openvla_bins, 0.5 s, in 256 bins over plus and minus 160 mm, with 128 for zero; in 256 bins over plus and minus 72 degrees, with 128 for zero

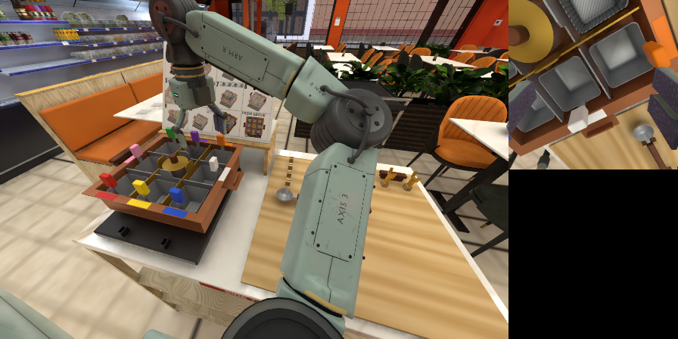R -141 -91 471, -1 76 65, 71 -46 54, 105. Base. Camera 1343, 0 -76 -65

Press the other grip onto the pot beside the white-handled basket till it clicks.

223 131 129 129 144 142 222 128 128 128
